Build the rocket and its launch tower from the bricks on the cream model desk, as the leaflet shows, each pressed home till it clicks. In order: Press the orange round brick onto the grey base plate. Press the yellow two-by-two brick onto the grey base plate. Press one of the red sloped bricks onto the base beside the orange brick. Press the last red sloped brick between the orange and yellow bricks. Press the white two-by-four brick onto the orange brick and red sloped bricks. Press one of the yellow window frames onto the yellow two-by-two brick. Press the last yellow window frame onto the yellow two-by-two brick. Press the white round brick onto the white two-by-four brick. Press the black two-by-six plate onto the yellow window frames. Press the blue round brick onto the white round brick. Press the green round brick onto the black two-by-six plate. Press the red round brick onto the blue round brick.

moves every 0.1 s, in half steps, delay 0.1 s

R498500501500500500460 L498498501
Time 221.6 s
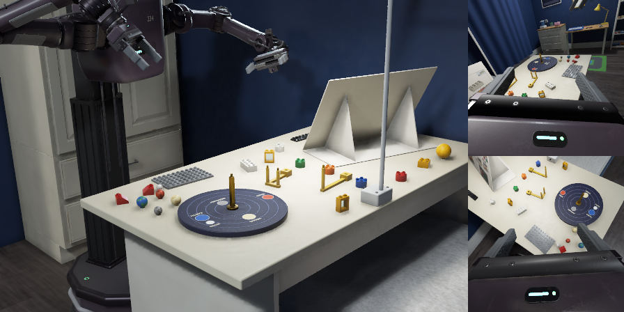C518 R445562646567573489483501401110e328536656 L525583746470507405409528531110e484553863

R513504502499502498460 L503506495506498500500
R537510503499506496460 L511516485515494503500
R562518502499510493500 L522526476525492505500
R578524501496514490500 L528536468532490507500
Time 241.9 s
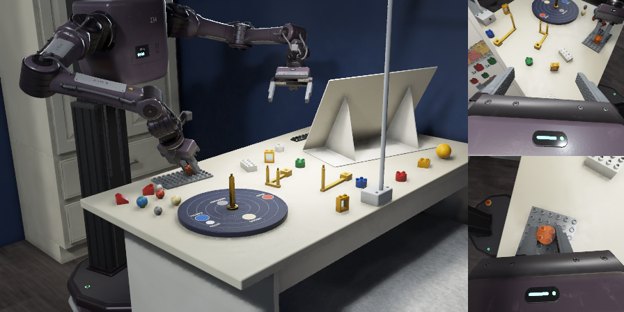C518 R466646664531580551586500448030e375563619 L543606715477557421404500528110e507566825

R491516502
R496506501
R500496500
R500494500
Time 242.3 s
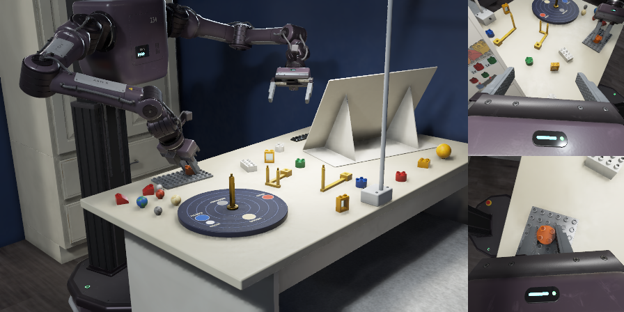C518 R466646664530580551586501448030e375563619 L543607715477557421404500528110e507566825

R500494500
hold
hold
hold
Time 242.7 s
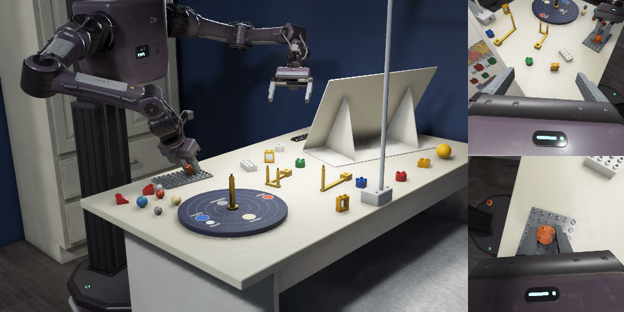C518 R466645664529581551586502448030e376563619 L543606715477557421404500528110e507566825

hold
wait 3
R497490500
R497482500502502499500
R498488501
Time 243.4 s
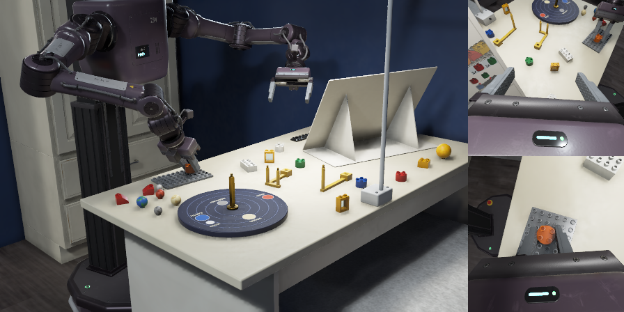C518 R466644664530581551585502448030e375563619 L543606714477557421404500528110e507566825

hold
R498504501
R498506501
R496504498
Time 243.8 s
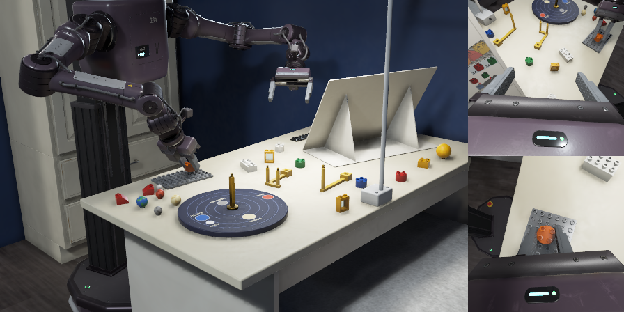C518 R466644664530580552585502448030e375562619 L543606715477557421404500528110e507566825

R495500497
R499500498
R506500500
R505500503
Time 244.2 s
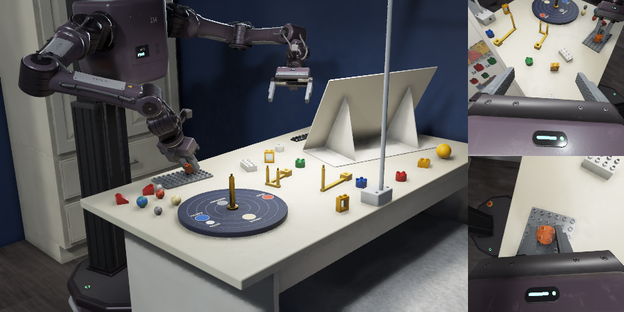C518 R466644664530580552585502448030e375563619 L543606715477557421404500528110e507566825

R502500509
R494500508
R488498505
R493500498
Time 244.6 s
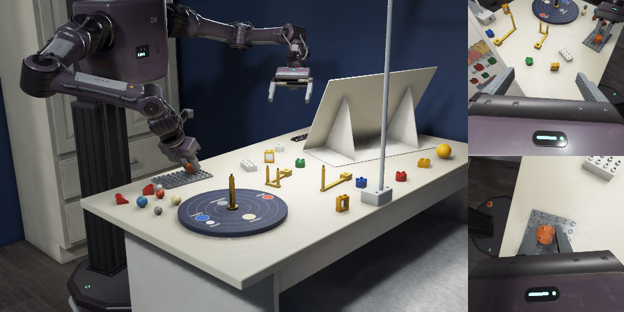C518 R466644665530580551585502448030e375563619 L543606715477557421404500528110e507566825

R500502497
R499510498
R496516501
R493516504
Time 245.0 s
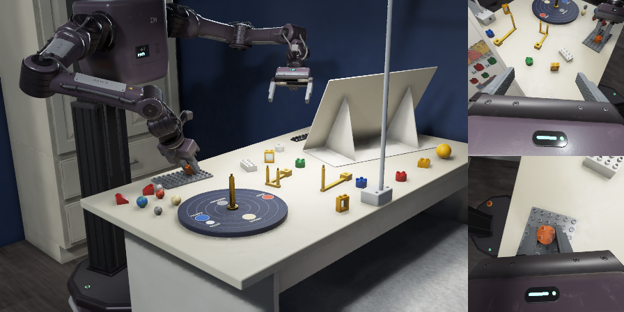C518 R466646664530580552585501448030e375563619 L543606715477557421404500528110e507566825

R490518504
R490520504
R491518502500500503500
R496506501
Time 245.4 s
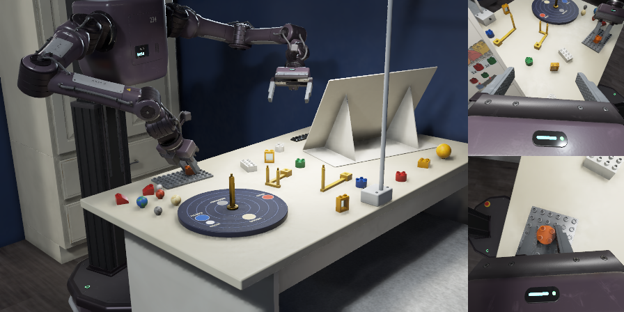C518 R466646664532580551585499447030e374563619 L543606715477557421404500528110e507566825

R500496500
R500494500
hold
hold
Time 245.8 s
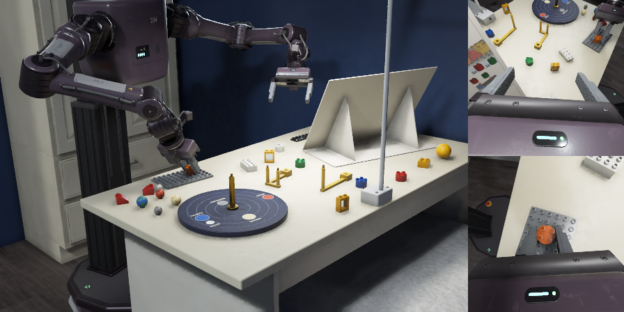C518 R466645664531580551585501448030e375563619 L543606714477557421404500528110e507566825

hold
R501498502
R503500500
hold
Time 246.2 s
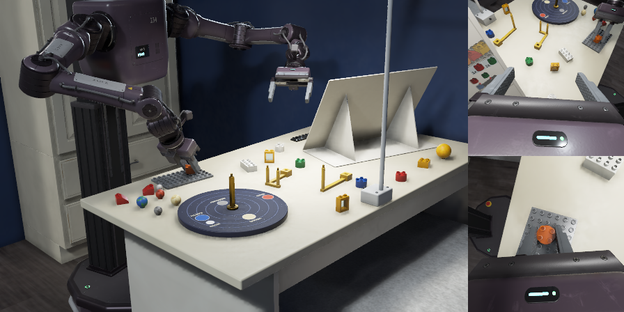C518 R466645664531580551585501447030e375563619 L543606715477557421404500528110e507566825

R498502501
hold
R498500501
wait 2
R498498501500500500514
hold
